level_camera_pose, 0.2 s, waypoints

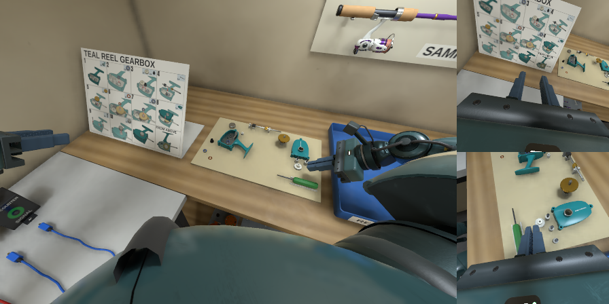R 252 416 311, -61 72 33, 42 -6 91, 3. L -340 232 243, 22 57 79, 96 0 -27, 30. Base. Head -20 49. Camera 474, 0 75 66, 100 0 0
R563604328439572533542494591003 L415558311522557579596500473030 B500500500 E500500

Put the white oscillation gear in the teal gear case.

R561602330450585519513486598015
